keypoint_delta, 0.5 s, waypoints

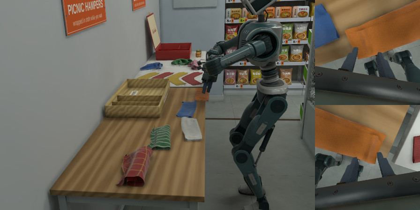R 309 651 2242, -23 97 3, -41 -13 90, 44. L 286 652 2054, -23 97 4, 65 13 75, 44. Base. Camera 706, -1 34 94, 100 4 0

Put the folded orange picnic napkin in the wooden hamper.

R552516480457495529420456485 L553516499451495483428455535
